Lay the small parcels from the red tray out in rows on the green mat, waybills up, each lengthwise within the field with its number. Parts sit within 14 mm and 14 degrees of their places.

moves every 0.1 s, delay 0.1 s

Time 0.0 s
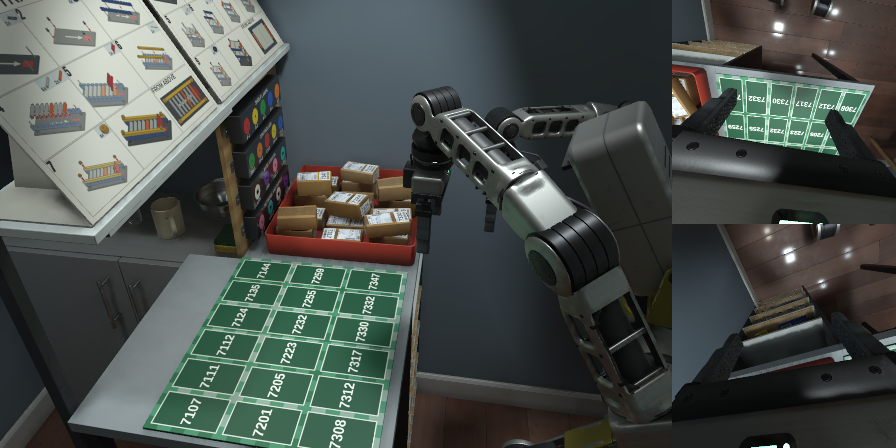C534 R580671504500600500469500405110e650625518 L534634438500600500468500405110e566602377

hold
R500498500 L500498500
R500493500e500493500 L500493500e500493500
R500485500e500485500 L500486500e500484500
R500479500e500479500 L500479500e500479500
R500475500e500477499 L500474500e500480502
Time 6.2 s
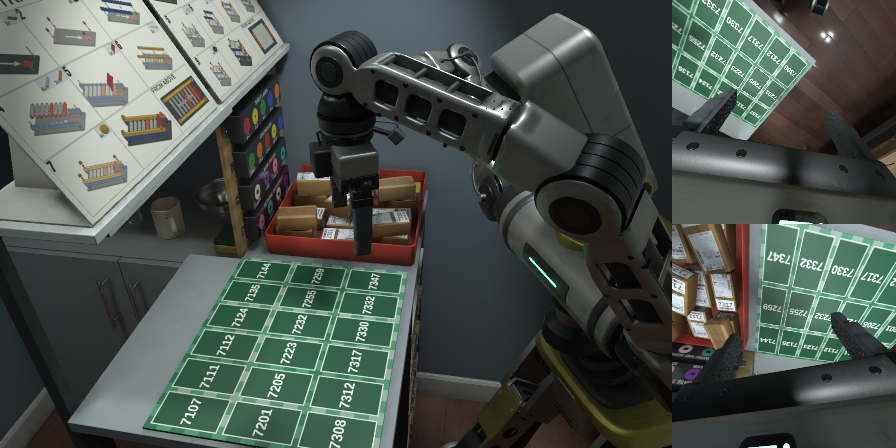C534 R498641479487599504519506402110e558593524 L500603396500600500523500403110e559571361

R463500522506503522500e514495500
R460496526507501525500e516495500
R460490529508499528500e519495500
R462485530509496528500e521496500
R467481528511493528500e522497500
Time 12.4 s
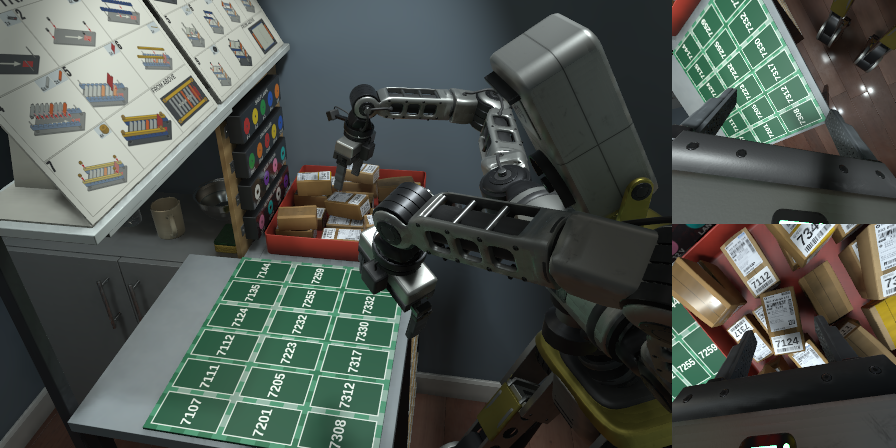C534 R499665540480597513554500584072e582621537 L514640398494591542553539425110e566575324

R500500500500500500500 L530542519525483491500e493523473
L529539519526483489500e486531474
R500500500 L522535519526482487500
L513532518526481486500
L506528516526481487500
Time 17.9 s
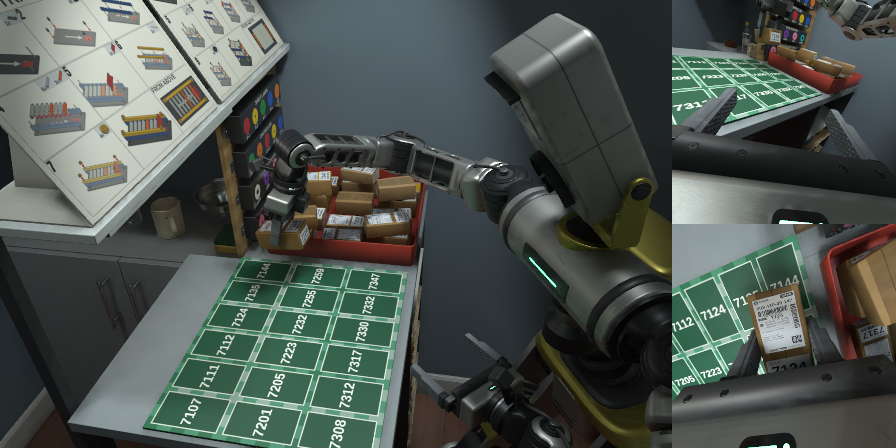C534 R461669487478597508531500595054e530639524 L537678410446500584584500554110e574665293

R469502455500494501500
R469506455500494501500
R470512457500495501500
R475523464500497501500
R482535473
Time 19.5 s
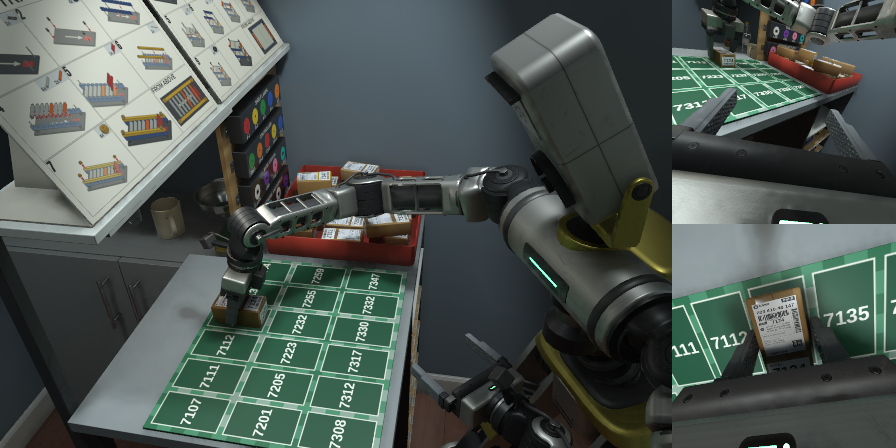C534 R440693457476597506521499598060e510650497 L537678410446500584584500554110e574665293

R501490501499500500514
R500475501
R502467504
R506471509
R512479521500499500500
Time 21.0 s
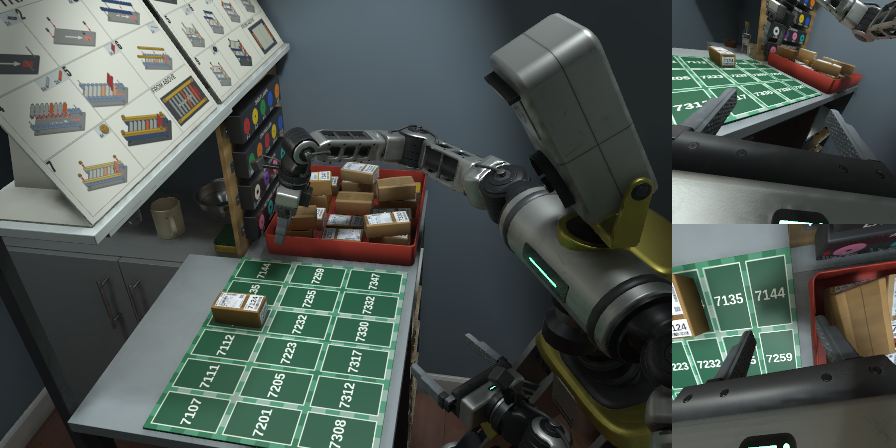C534 R463672503474596503511500599074e541637530 L537678410446500584584500554110e574665293

R516493551500497501500
R514493551
R512493552500498500500
R511494552500497500500
R510494552500497501500
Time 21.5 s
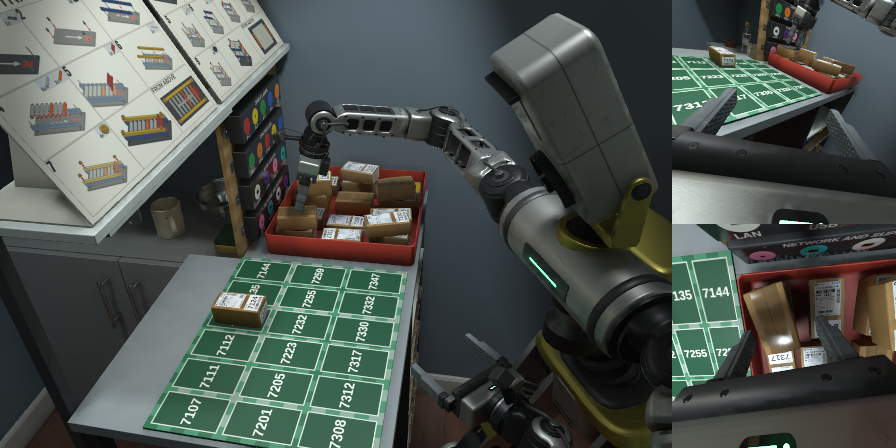C534 R472669530473596501506500600074e558630536 L537678410446500584584500554110e574665293

R509493552501497501500
R508493553501497501500
R507494549500497500500
R505495543500498500500
R503497529
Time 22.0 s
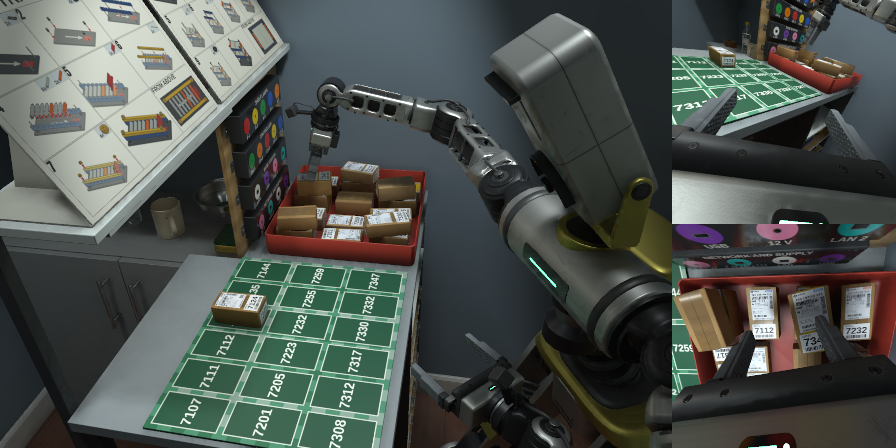C534 R477665559471596499500501600074e560628537 L537678410446500584584500554110e574665293

R501499513
hold
hold
R499513500
R498527500501499500500
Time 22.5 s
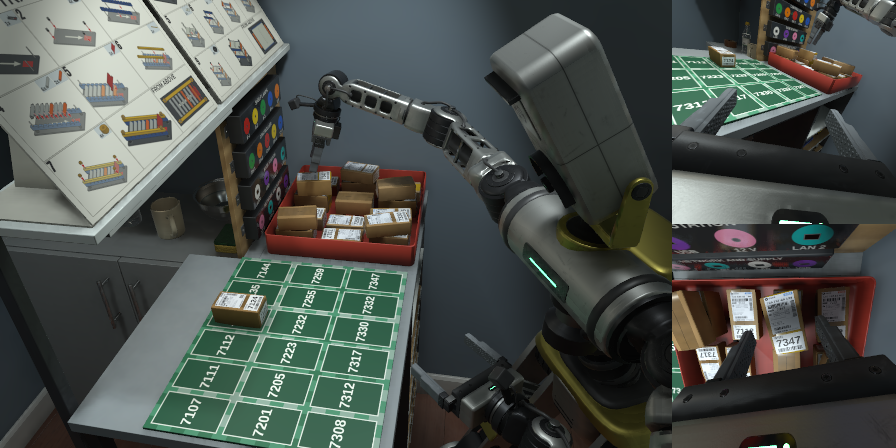C534 R478664566471596499499500600074e557630536 L537678410446500584584500554110e574665293

R497534500
R497532500
R498522500
R499510500
hold
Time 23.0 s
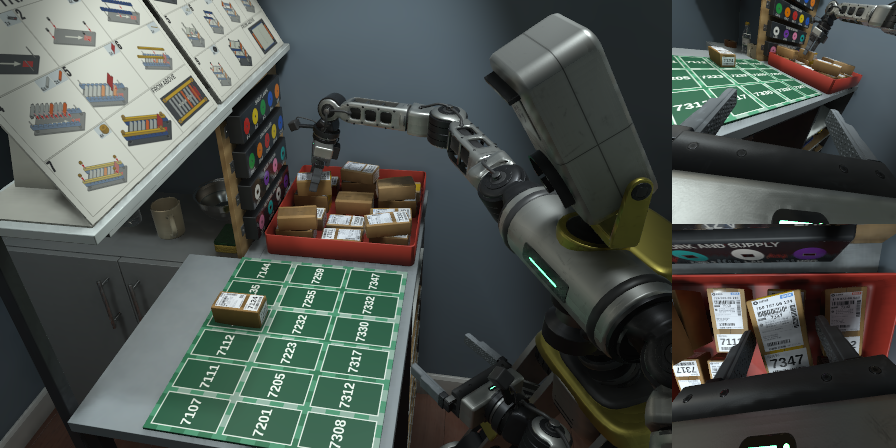C534 R477679566471596500499500600074e558629537 L537678410446500584584500554110e574665293

R500501500
R500501500500501500476
R500500500
hold
hold
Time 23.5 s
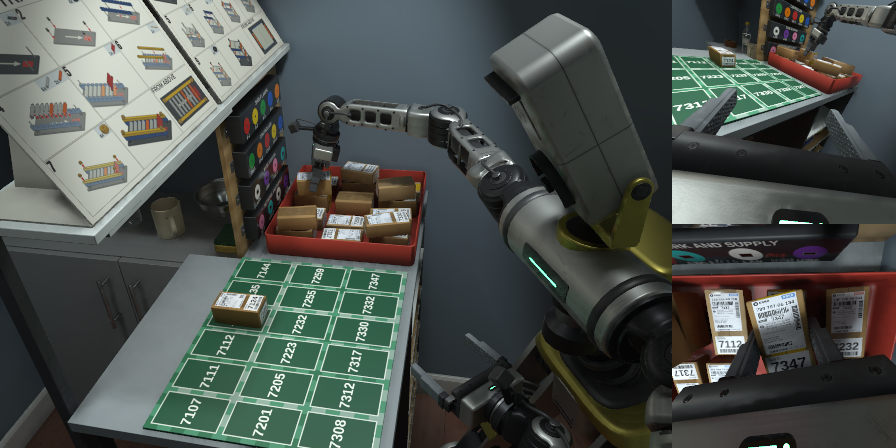C534 R477680566471596500499500600056e558629537 L537678410446500584584500554110e574665293

R500497500
R500485499500499500494
R500473499
R500468499
R501471500
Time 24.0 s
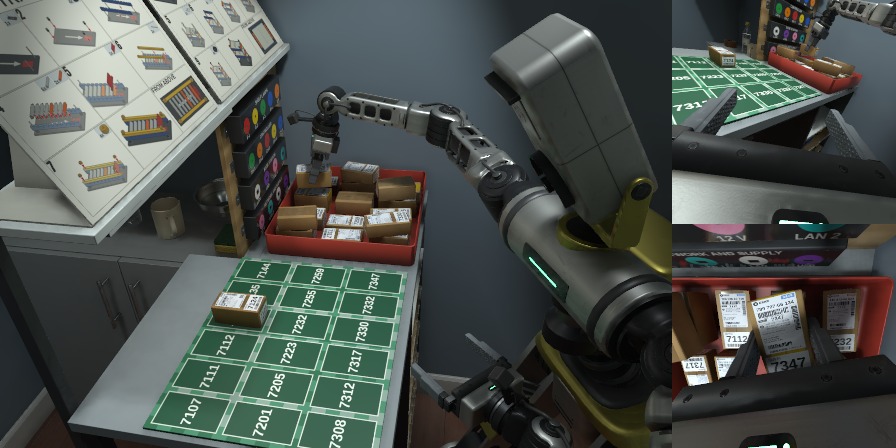C534 R477672566471596500499499600055e558629536 L537678410446500584584500554110e574665293

R501482500
R500494500
hold
hold
R506499485500501500500e515494504
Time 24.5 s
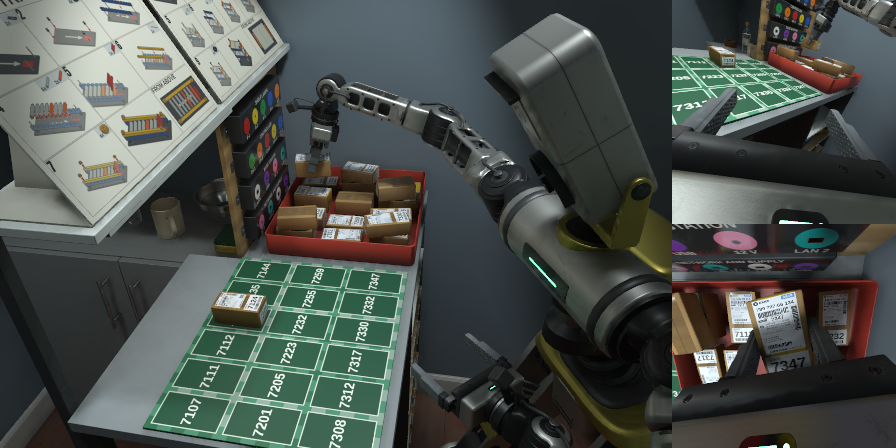C534 R477666566471596500499500600055e556630536 L537678410446500584584500554110e574665293

R513499469500503499500e529489505
R519499459499503498500e531489505
R521500455499503498500
R521501453499504498500
R522501452499504497500
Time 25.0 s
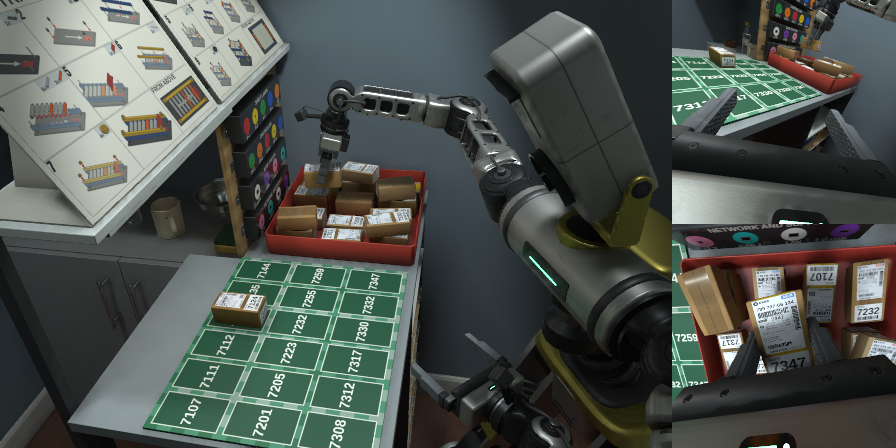C534 R485666548473596502504499600055e569625538 L537678410446500584584500554110e574664294

R521500451499504497500
R521500452499504497500
R521500452499504497500
R521499452499504497500
R521499452499504497500
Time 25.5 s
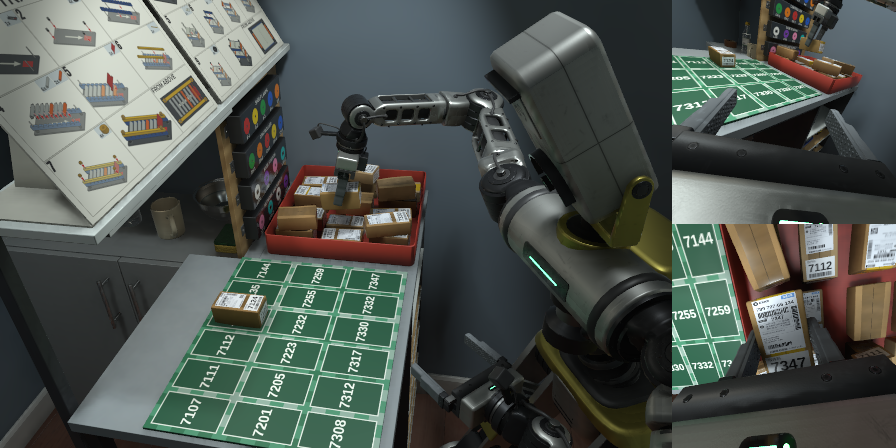C534 R496666522478598503511500599055e577621538 L537678410446500584584500554110e574665294

R521500452499504497500e494504500
R521501452499504497500
R520502453500504497500
R520507454500503497500
R518516458499503498500
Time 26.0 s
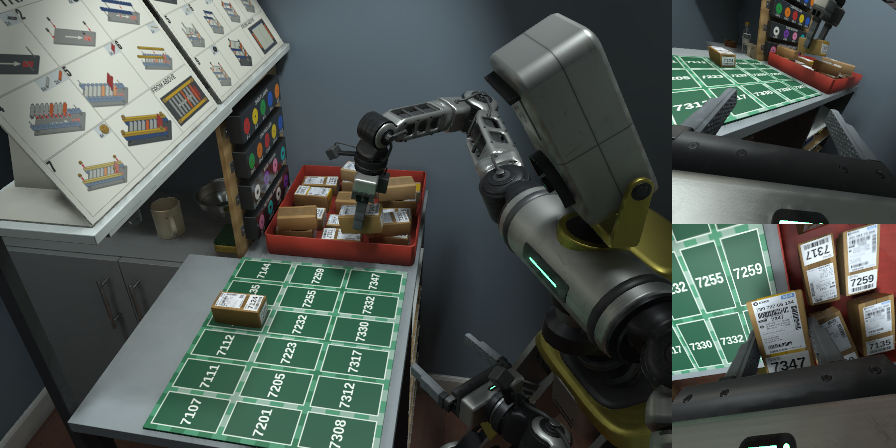C534 R507667496483598504519499598055e574622538 L537678410446500584584500554110e574665293

R514529468
R509539478
R505542488
R502540496
R501531499500500500500
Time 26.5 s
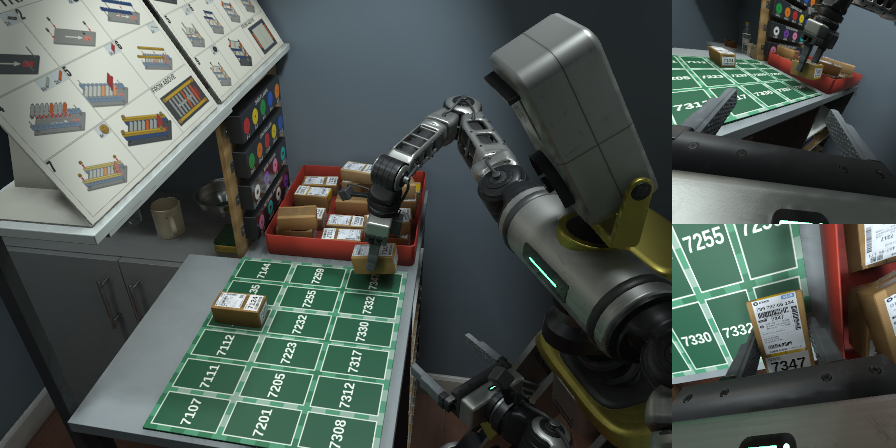C534 R512685483484599503521500598055e566624537 L537678410446500584584500554110e574665293

R500519500
R500508500
R499503501
hold
hold
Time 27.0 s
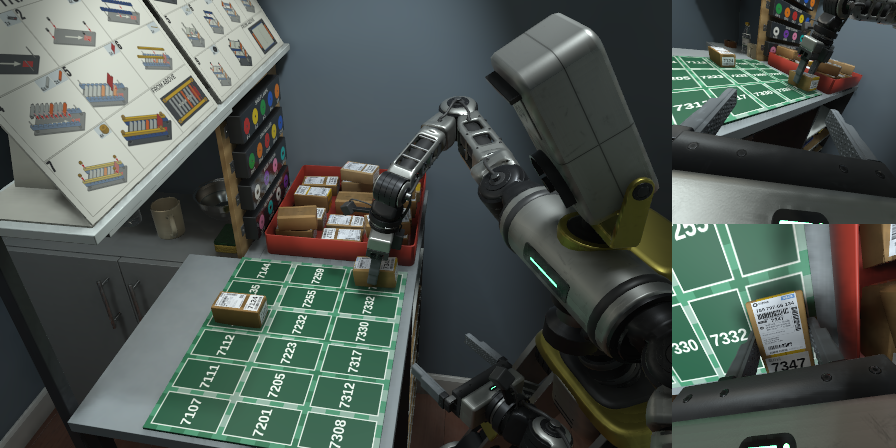C534 R513692483484599504521500598055e564625537 L537678410446500584584500554110e574665293

R498503501499500499510
R498503501499500499507
hold
hold
R501490500500499500513
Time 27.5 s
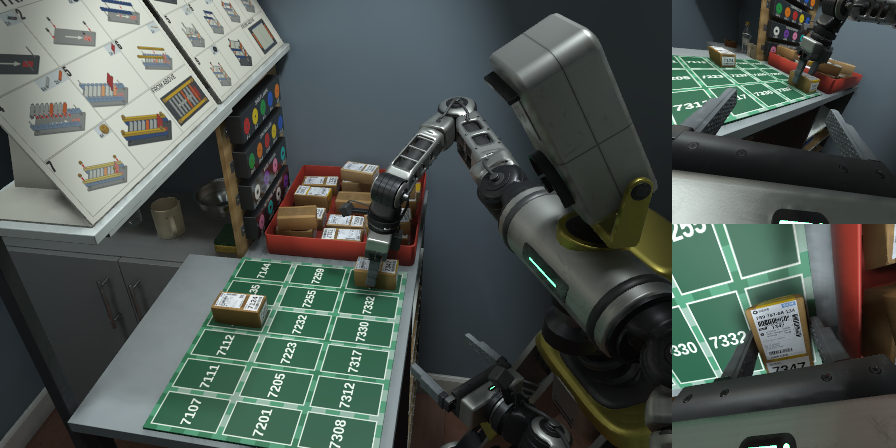C534 R512692483485599503521500598062e564625537 L537678410446500584584500554110e574665293

R500474500500497500500
R501464503500495500500
R502464508500494500500e517496502
R506468520500492500500
R510472533500489501500
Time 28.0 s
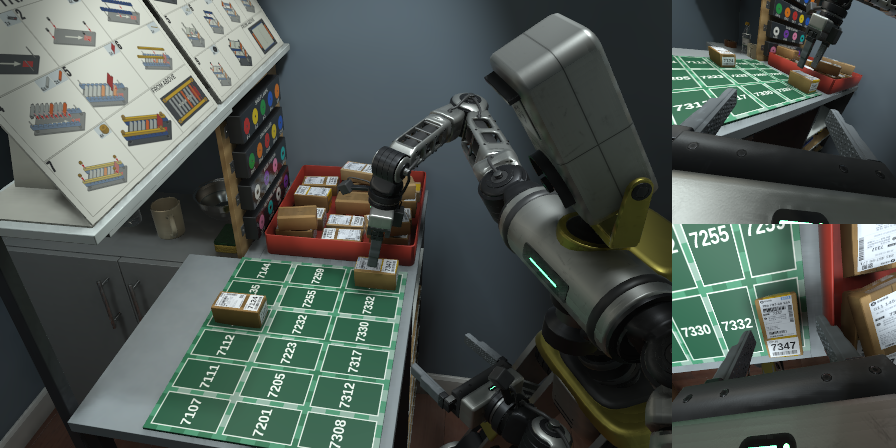C534 R513678485484599502513500599075e569623538 L537678410446500584584500554110e574665293

R514477542500488501500
R515482546500488501500
R513486545501489500500e543497490
R512489539501491500500e531504492
R509492527500494500500e520503494
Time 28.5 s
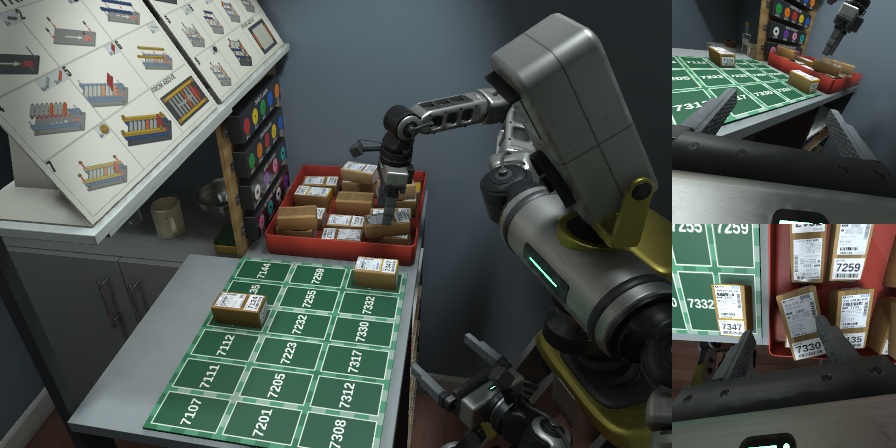C534 R520667508483599498493500600075e596617533 L537678410446500584584500554110e574665293

R504496513
hold
hold
hold
R499514499501500500497
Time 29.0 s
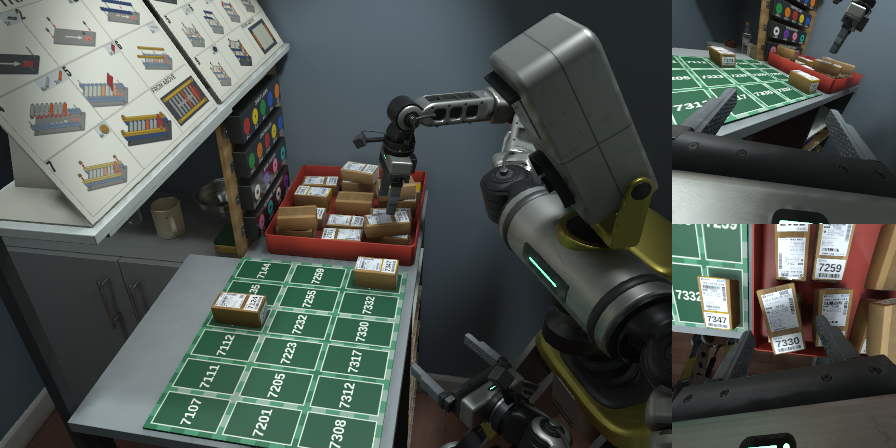C534 R522665513483598498489501599075e601618532 L537678410446500584584500554110e574665293

R499528499501501500497
R498534499
R498532499
R499522499
R500510499
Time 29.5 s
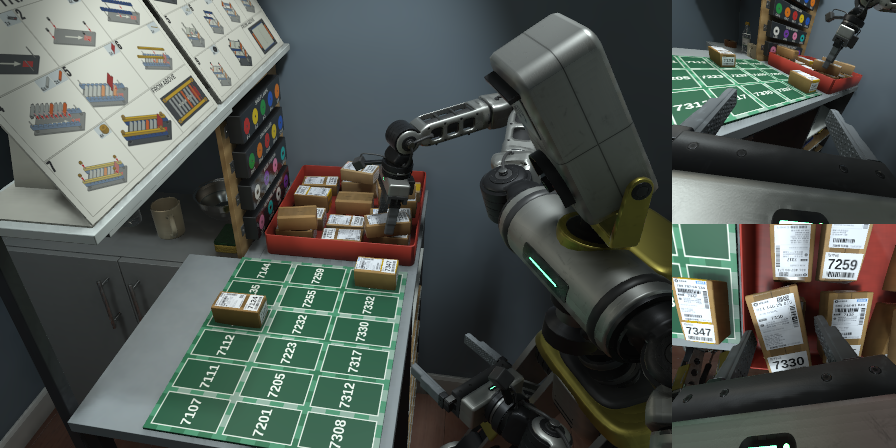C534 R521680513483599498490500599072e600617532 L537678410446500584584500554110e574665293

R500503500
R500501500
hold
R500500500500500500477
hold
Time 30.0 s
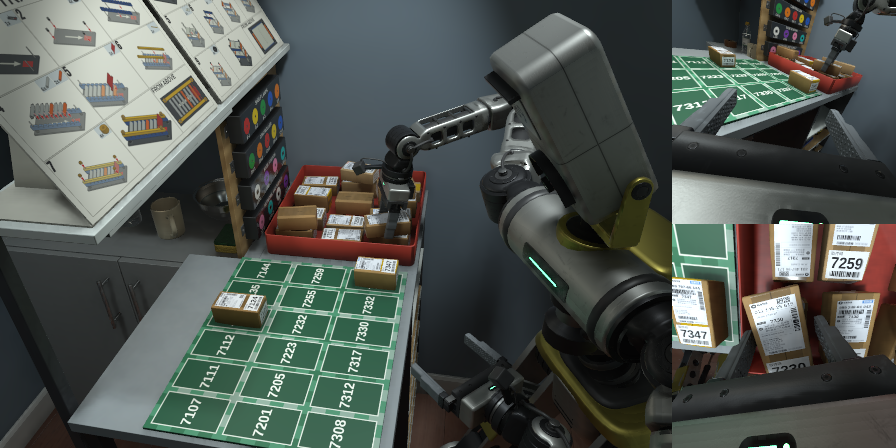C534 R521681513483599499490500599070e599617532 L537678410446500584584500554110e574665293

hold
hold
R500498500
R500487500500500500494
R500478499e503503500
R500483499
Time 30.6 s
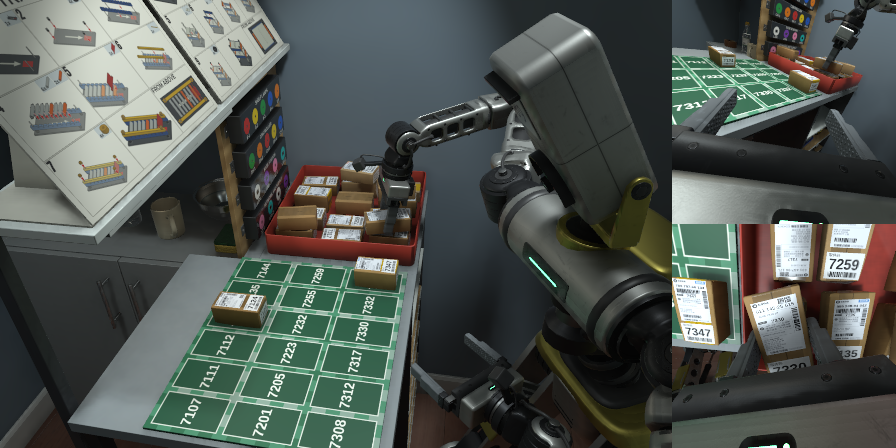C534 R521678513483599499490500599054e600617532 L537678410446500584584500554110e574665293

hold
hold
hold
R495501485500502500500
R489502470500504500500
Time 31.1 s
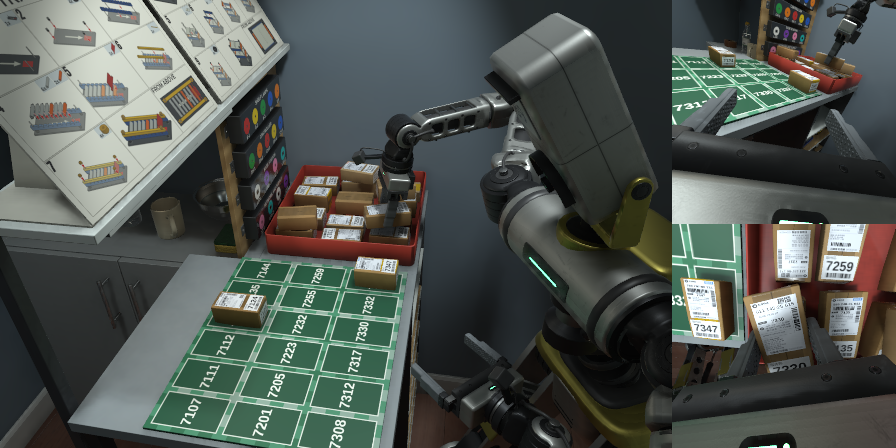C534 R521675512483599499490500600054e600618532 L537678410446500584584500554110e574665293

R485503459500505500500
R485504455500506500500
R485504453500507500500
R485503452499508500500
R487503452499508500500
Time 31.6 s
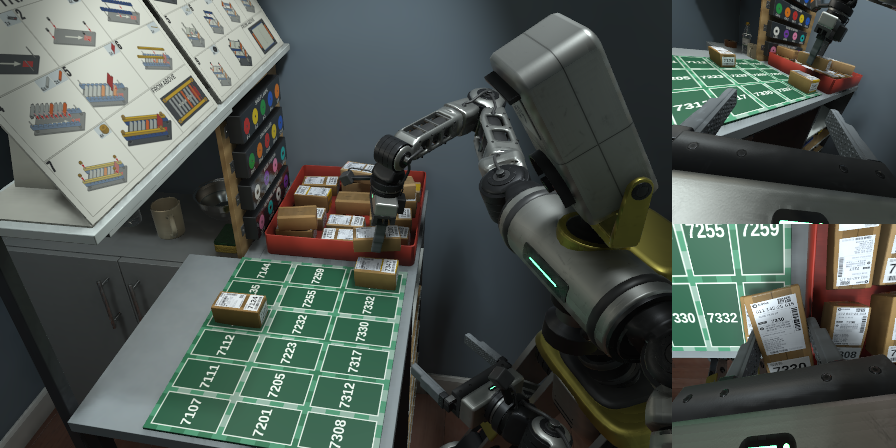C534 R513677489483599501501499600054e578621537 L537678410446500584584500554110e574665293

R488503451500508500500
R489504451500508500500
R490504451499507500500e432534471
R492505451499507500500e438529464
R493507451500506500500e443525457
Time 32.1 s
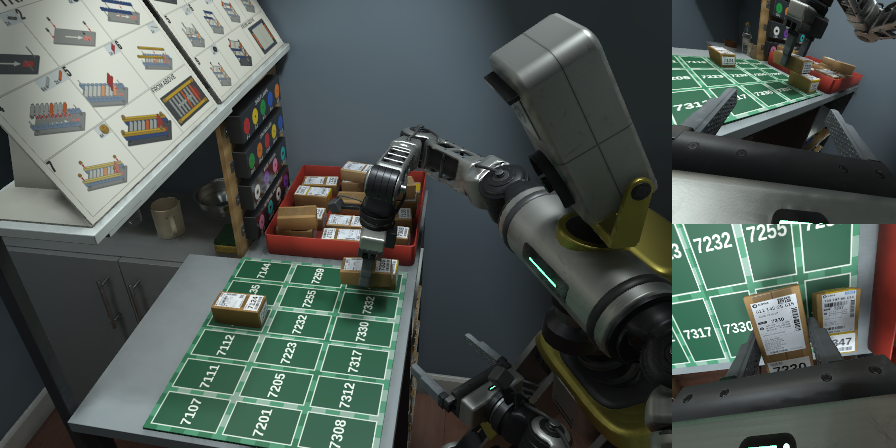C534 R506679463483599503515500599054e541638530 L537678410446500584584500554110e574665293

R494515456500504500500e457518462
R495522464500502500500e471511469
R497528477e486511483
R499531489
R501524497499500500500
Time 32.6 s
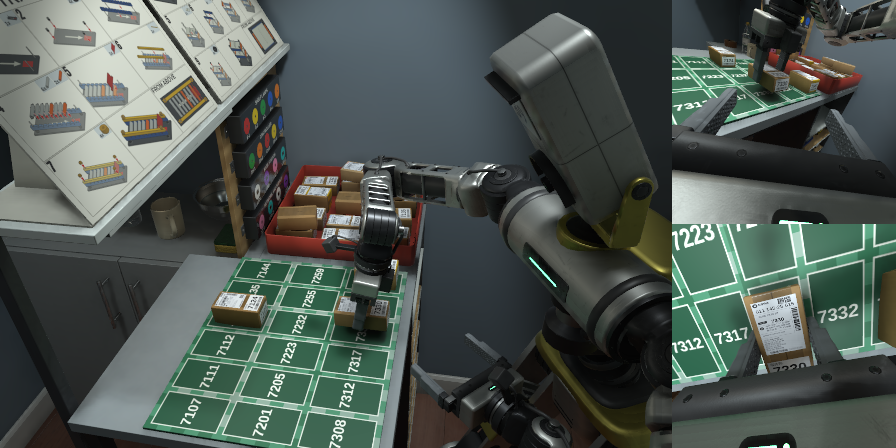C534 R504690444483599504521499598054e520648513 L537678410446500584584500554110e574665293

R500513500
R500505500
hold
hold
R500500500500500500510
R500500500500500500507
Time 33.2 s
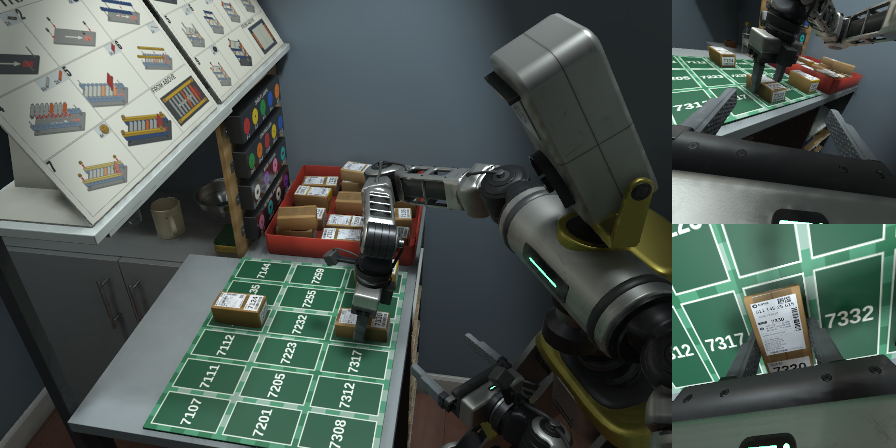C534 R504695444483598504521500598054e521651513 L537678410446500584584500554110e574665293

hold
hold
R500491501500500500513
R500474501
R500463507
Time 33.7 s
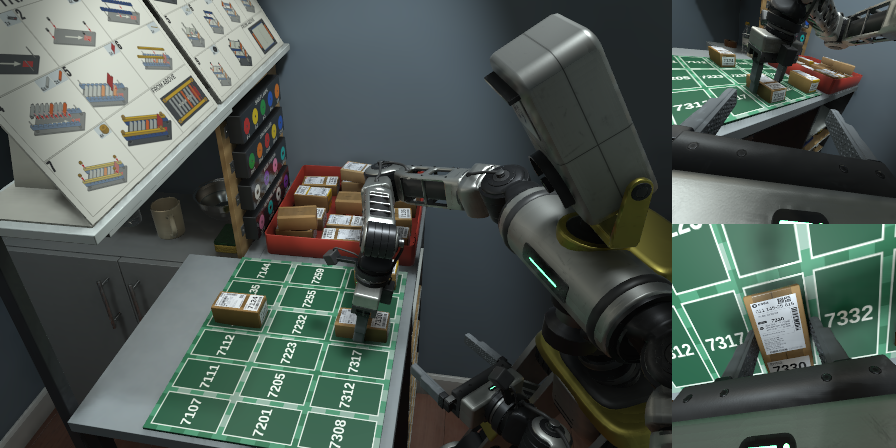C534 R504693444483598504521500598065e521650513 L537678410446500584584500554110e574665293

R501463519500501500500
R501471534500502500500
R501480546500502500500
R502488553500502500500
R502494556500502500500
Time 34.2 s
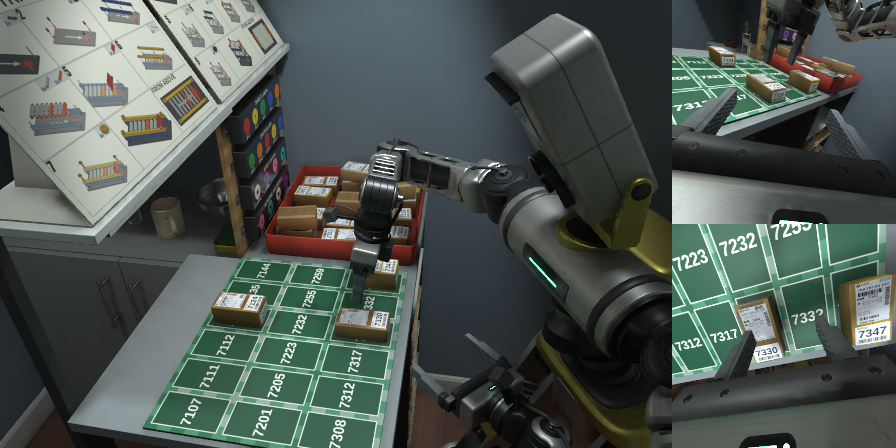C534 R504677457483598504523500597074e530641523 L537678410446500584584500554110e574665293

R502496556500502500500
R501495557500503500500
R501495557501503500500
R502496557501503500500e553480506
R502496556500503500500e547486502
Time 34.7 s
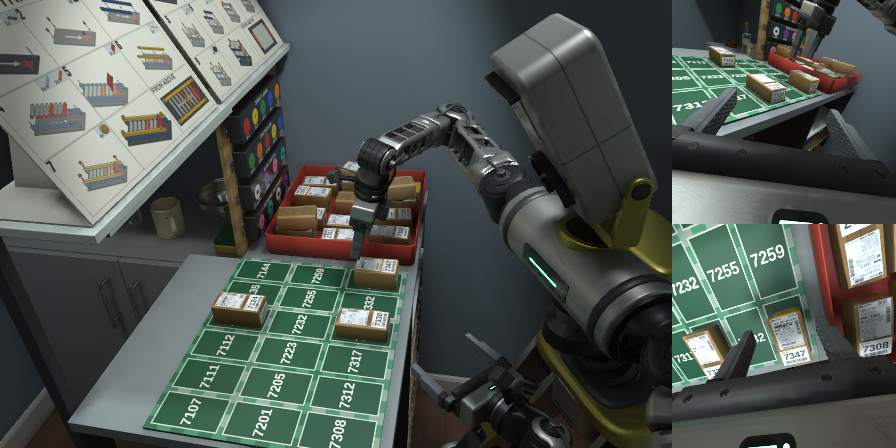C534 R505674488483598505527500596074e564627537 L537678410446500584584500554110e574665293

R502495556500503500500e540489499
R502496556e532491497
R502496557501502500500e526495497
R501495557501503500500
R501496556500503500500
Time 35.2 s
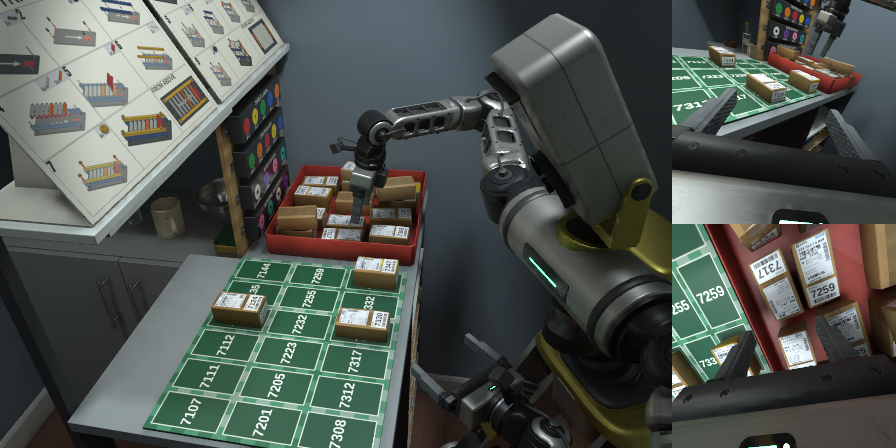C534 R507672518484599505532500595074e584622537 L537678410446500584584500554110e574665293

R502496555500503500500
R502495556501503500500
R502496556501502500500e497503501
R502496556501502500500
R501496556501502500500
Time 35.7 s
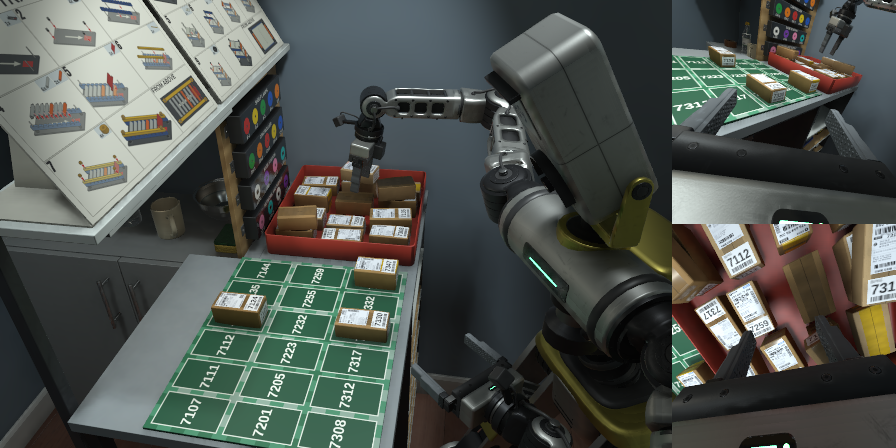C534 R508669549484599506537500593074e588621536 L537678410446500584584500554110e574665293

R501495555501502500500
R501496552501502500500
R500497546501502500500
R499498532
R499499514
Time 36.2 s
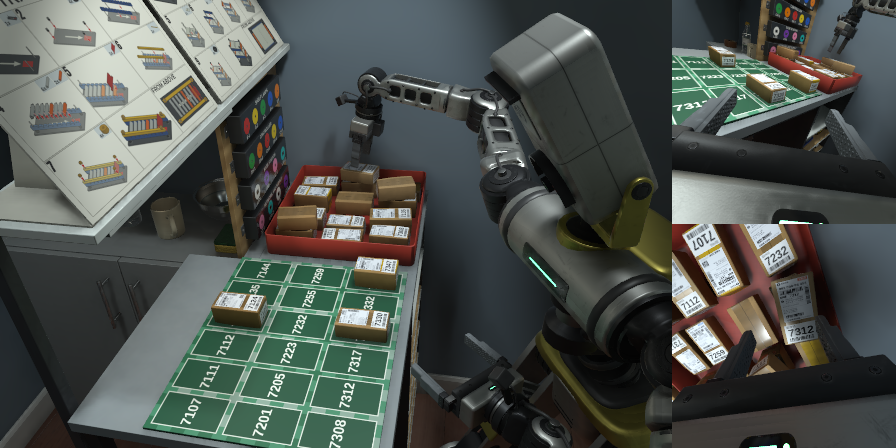C534 R509667578484599507541500591074e579622538 L537678410446500584584500554110e574665293

hold
hold
hold
R499514500
R499528500e502507501
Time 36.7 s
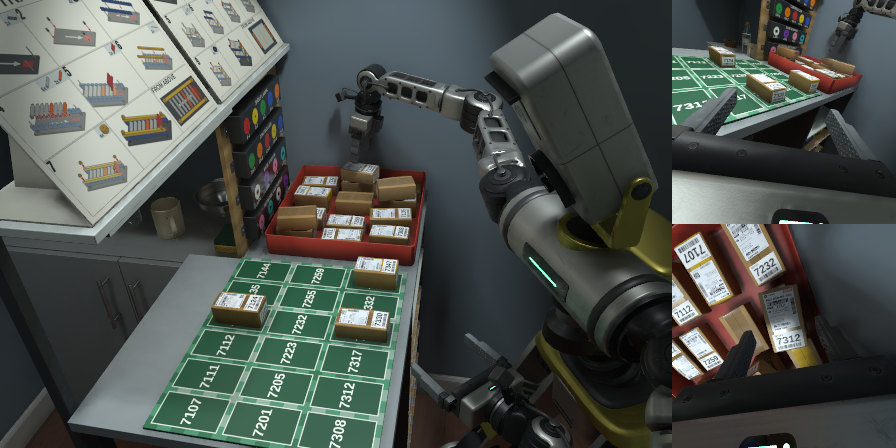C534 R509667581484599508541499591074e577622538 L537678410446500584584500554110e574665293

R498534501
R498533500
R499522500
R500510500
hold
